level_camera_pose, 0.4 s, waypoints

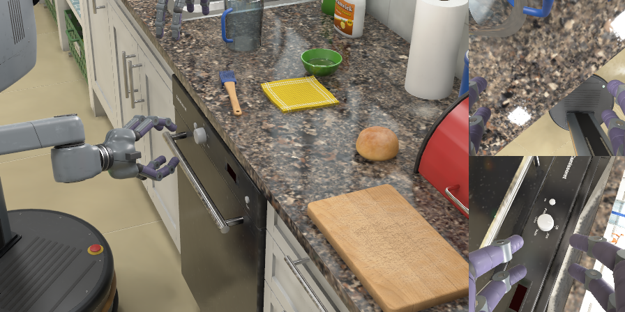R -155 973 1532, 67 26 70, -6 -92 39, 58, tips 22 -39 176, 22 39 176, -22 39 176, -22 -38 176. L -126 804 1856, 0 100 0, -39 0 -92, 151, tips 22 88 176, 22 -88 176, -22 -88 176, -22 88 176. Camera 1795, 0 55 84, 100 -1 0
R461743633567526570494408539058t500500500i500500500m500500500r500500500 L469701714500600500461500408151t500500500i500500500m500500500r500500500

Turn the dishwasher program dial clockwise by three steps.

R460747640573520565492407537059i500501500m500501500r500499500
